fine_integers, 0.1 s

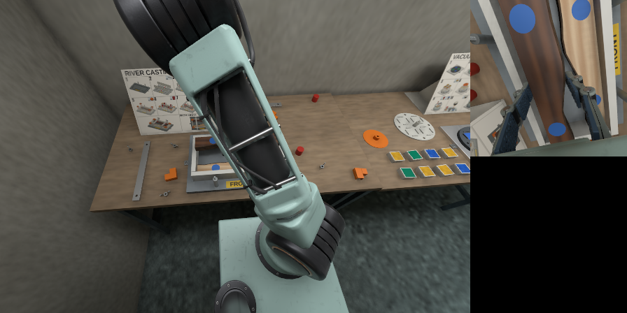R 444 87 953, 0 -1 -100, -100 1 0, 61. Base. Head -5 58. Camera -11 130 1553, 53 -5 -85, -9 -100 0
44378,8670,95290,22106,-22224,108,6148,0,0,0,-856,10111

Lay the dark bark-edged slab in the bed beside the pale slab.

44327,8624,94971,22133,-22219,93,5204,6,4,1,-849,10109
